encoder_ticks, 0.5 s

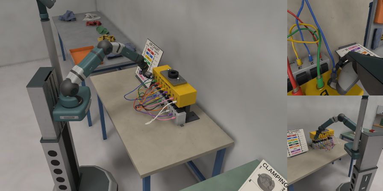R joints -44 53 75 19 -100, 593 473 1016, 79 -6 -61, -40 71 -58, 4, tips 20 33 106, 19 58 108, 6 46 62. Torso joints 749. Base. Camera 515 -1315 2060, 0 83 -56, 100 -1 -1
1543,2650,2905,2266,908,4,20,33,106,19,58,108,6,46,62,749,0,0,2048

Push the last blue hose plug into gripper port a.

1544,2644,2914,2256,908,0,21,54,94,23,38,95,6,46,62,749,0,0,2048
